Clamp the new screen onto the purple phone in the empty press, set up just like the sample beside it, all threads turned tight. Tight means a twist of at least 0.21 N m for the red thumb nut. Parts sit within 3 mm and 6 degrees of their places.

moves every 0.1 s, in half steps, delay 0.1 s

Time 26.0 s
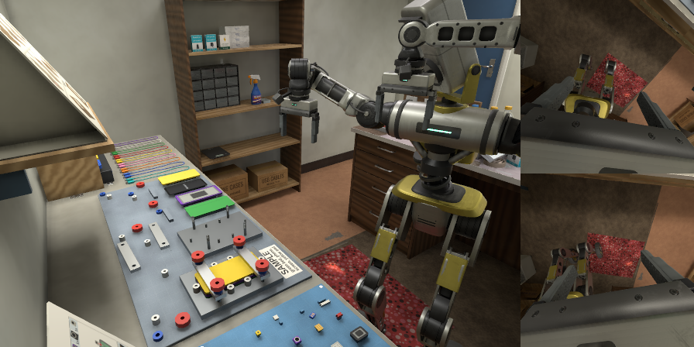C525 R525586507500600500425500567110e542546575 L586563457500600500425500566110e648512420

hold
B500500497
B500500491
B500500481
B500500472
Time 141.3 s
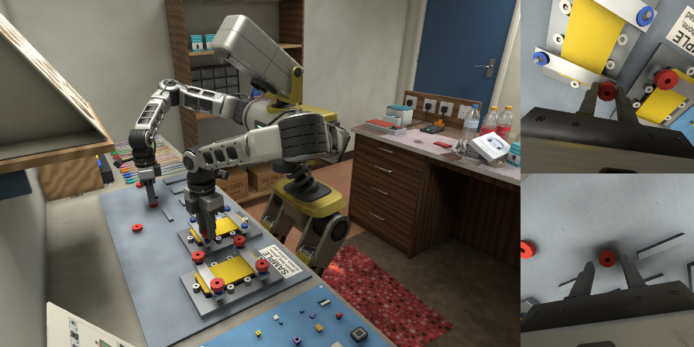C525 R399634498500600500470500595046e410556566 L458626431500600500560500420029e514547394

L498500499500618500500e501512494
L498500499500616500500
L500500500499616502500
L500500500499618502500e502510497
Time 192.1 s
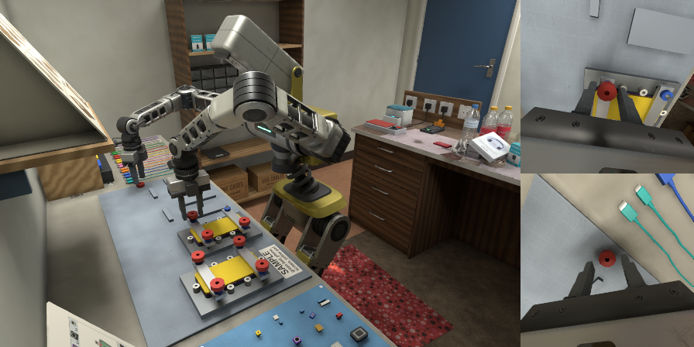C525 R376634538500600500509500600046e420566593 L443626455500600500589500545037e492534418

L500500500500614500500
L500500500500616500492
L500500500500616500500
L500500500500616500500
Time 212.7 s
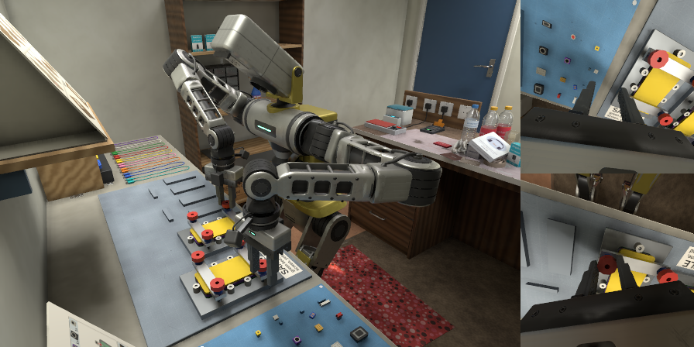C525 R467626470500600500579500439031e435527518 L494617381500600500433500574041e565568388

R497502501502618501500
R497502501502618501500e559464490
R497502501502618501500
R497502501502610501500
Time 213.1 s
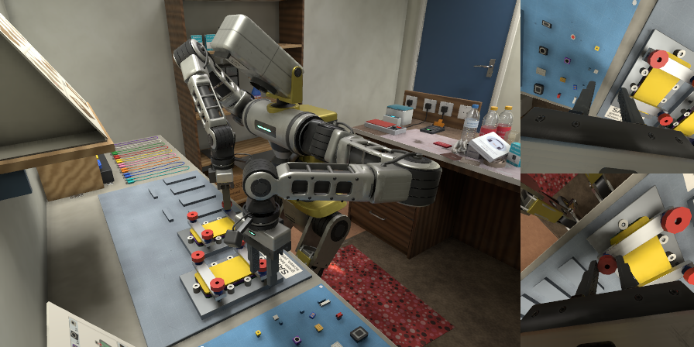C525 R467626470500600500502500400031e445519516 L494617381500600500433500574041e565568388

R497502501502568501500
hold
hold
R497502501502500501500
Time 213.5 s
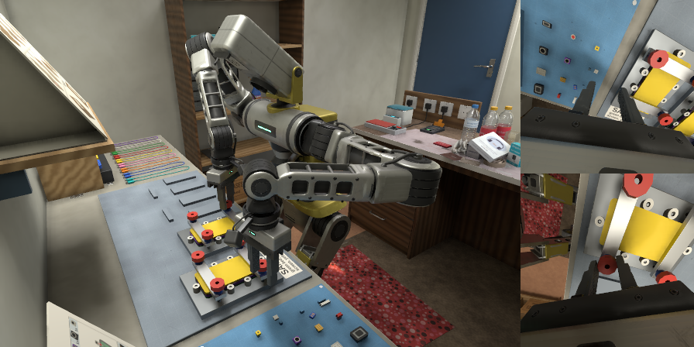C525 R467626470500600500452500412031e453516515 L494617381500600500433500574041e565569388

hold
R497502501502492501510
R497502501500452500508
R500500500500412500500
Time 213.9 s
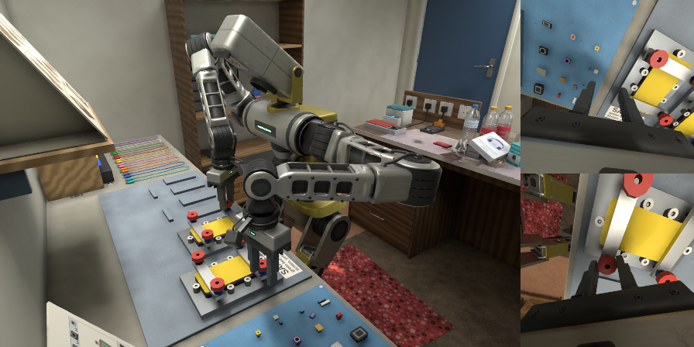C525 R467626470500600500452500412031e453516515 L494617381500600500433500574041e565569388

R502500501500394500500
R501500498500392500500
R501500498500392500500
R500500500500392500500
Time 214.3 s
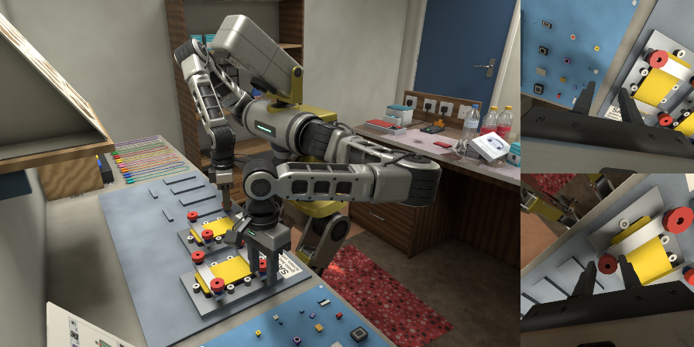C525 R467626470500600500525500403039e443521516 L494617381500600500433500574041e565569388

R500500500500392500500
R500500500500392500500
R500500500500392500500
R500500500500392500500
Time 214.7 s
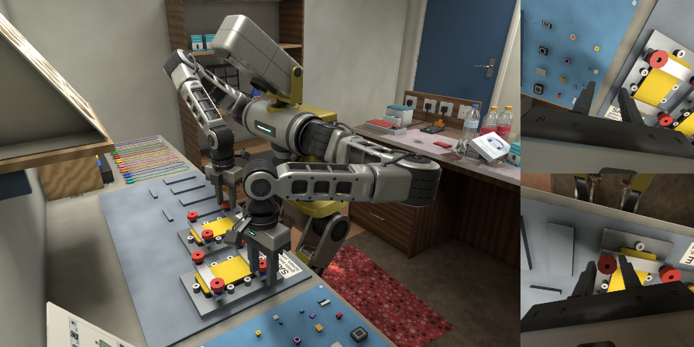C525 R467626470500600500583500444039e433529517 L494617381500600500433500574041e565569388

R500500500500392500500
R500500500500392500500
R500500500498392499500e479526504
R500500500498392499500
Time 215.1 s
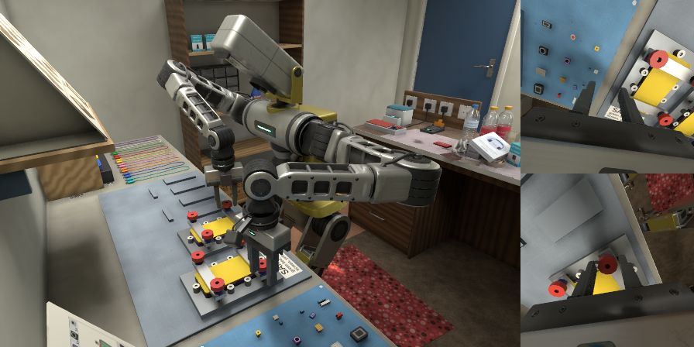C525 R467626470500600500595500533039e427536518 L494617381500600500433500574041e565569388

R500500500500392500500
R502502501500392500500
R500502500500392500500e488524500
R500500500500392500500
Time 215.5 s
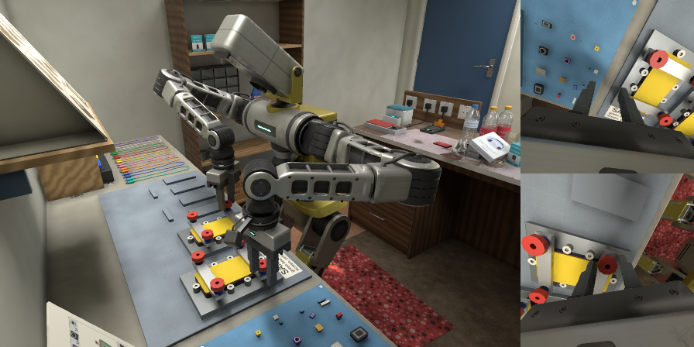C525 R467626470500600500540500592039e422542519 L494617381500600500433500574041e565568388

R500498500500392500500
R500500500500392500500e491520499
R500500500500390500500
R500500500500390500500
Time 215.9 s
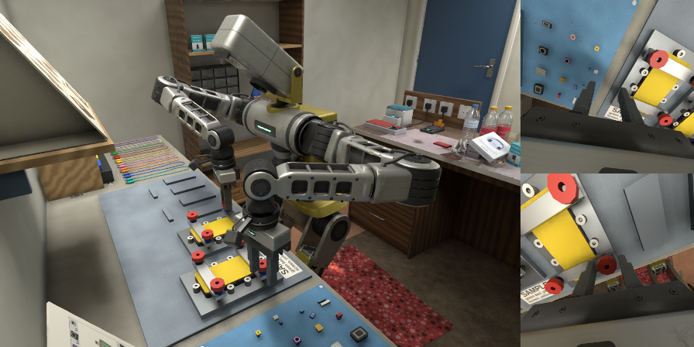C525 R467626470500600500460500592039e420547519 L494617381500600500433500574041e565568388

R500500500500392500500
R500500500500392500500e496514500
R500500500500392500500
R500500500500400500500
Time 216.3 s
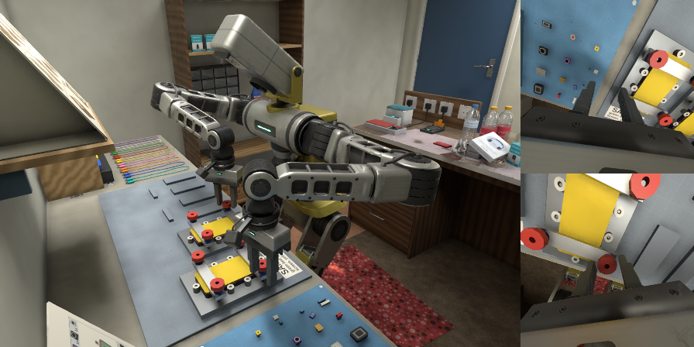C525 R467626470500600500409500542039e418552520 L494617381500600500433500574041e565568388

R500500500500438500500
R500502500500488500485
R501500498500544500500
R500500500500588500500e508480498
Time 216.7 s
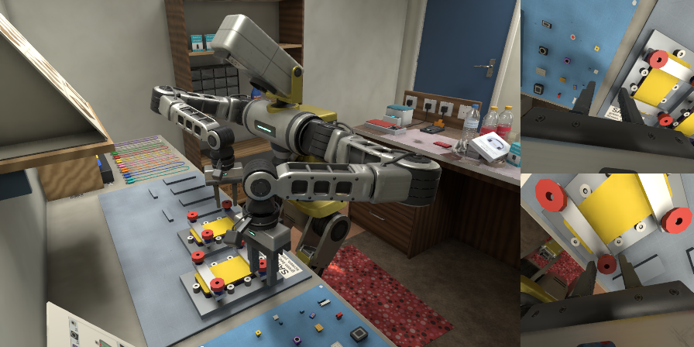C525 R467626470500600500401500486039e417554520 L494617381500600500433500574041e565568388

R500500500500606500500
R500500500500608500500
R500500500500608500500
R500500500502610501490e511476497
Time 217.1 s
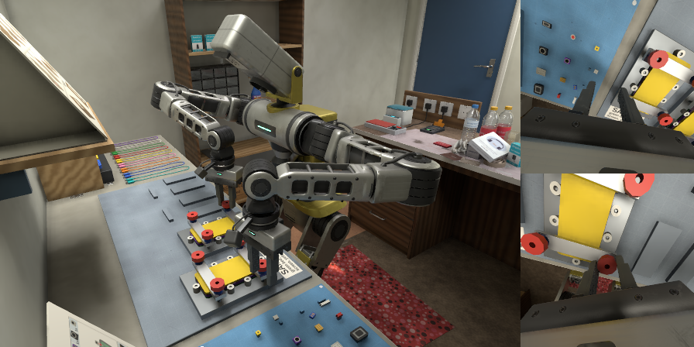C525 R467626470500600500418500557031e418550519 L494617381500600500433500574041e565568388

R498500499502610501500
R498500499500610500500
R498500499500610500500e513476498
R500500500502608501500
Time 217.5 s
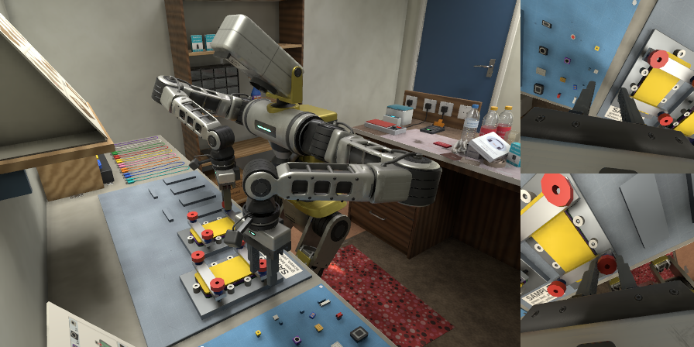C525 R467626470500600500487500599030e420546519 L494617381500600500433500574041e565568388

R500500500502608501500
R500500500500608500500
R500500500500610500500e520470498
R500500500502610501500
